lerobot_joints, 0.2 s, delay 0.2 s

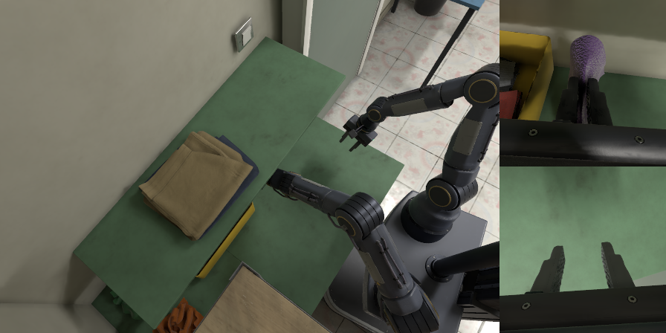R joints 30 16 11 119 -9 30 -89, 409 -299 903, 25 21 -95, 93 -31 17, 40. L joints -39 65 -27 80 42 -22 -26, 719 -27 950, 91 -9 -40, -10 -99 0, 9. Torso joints 501. Base. Camera 374 346 2070, 26 -31 -91, -88 -47 -10
{"right_j1.pos": 30.4, "right_j2.pos": 15.6, "right_j3.pos": 10.7, "right_j4.pos": 118.9, "right_j5.pos": -9.5, "right_j6.pos": 29.9, "right_j7.pos": -88.6, "right_grip.pos": 37, "left_j1.pos": -38.9, "left_j2.pos": 64.8, "left_j3.pos": -26.7, "left_j4.pos": 79.8, "left_j5.pos": 41.8, "left_j6.pos": -22.0, "left_j7.pos": -26.5, "left_grip.pos": 8, "t1.pos": 501.2, "forward.pos": 0.0, "left.pos": 0.0, "turn_left.pos": 0.0}

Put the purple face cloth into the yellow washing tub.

{"right_j1.pos": 30.5, "right_j2.pos": 15.6, "right_j3.pos": 10.7, "right_j4.pos": 118.9, "right_j5.pos": -9.5, "right_j6.pos": 29.9, "right_j7.pos": -88.6, "right_grip.pos": 37, "left_j1.pos": -31.5, "left_j2.pos": 62.7, "left_j3.pos": -23.6, "left_j4.pos": 79.6, "left_j5.pos": 32.9, "left_j6.pos": -21.9, "left_j7.pos": -23.8, "left_grip.pos": 5, "t1.pos": 501.2, "forward.pos": 0.0, "left.pos": 0.0, "turn_left.pos": 0.0}
